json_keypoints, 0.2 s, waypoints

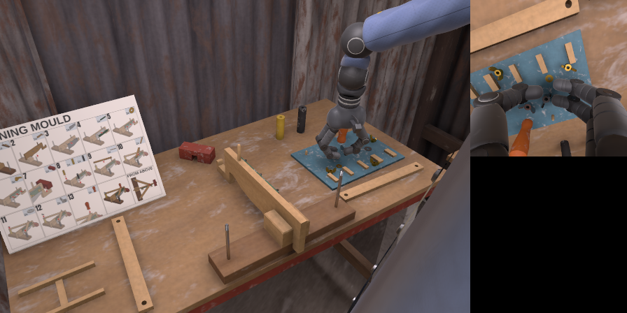R 693 -571 869, 1 -1 -100, 49 87 0, 15, tips 0 -21 158, 15 16 160, -15 16 160. Base. Camera 58 247 1593, 67 -45 -59, -58 -82 -3
{"arm": {"points": [691.5, -570.2, 989.5, 684.1, -586.1, 869.5, 701.0, -555.8, 869.5], "thumb": [0.0, -20.8, 158.3], "index": [15.2, 16.4, 159.9], "middle": [-15.2, 16.4, 159.7]}, "base": [0.0, 0.0, 0.000]}

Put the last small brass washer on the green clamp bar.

{"arm": {"points": [693.0, -570.7, 975.9, 684.3, -585.8, 856.0, 700.7, -556.4, 855.8], "thumb": [0.0, -18.8, 158.3], "index": [15.2, 17.4, 159.9], "middle": [-15.2, 17.4, 159.7]}, "base": [0.0, 0.0, 0.001]}
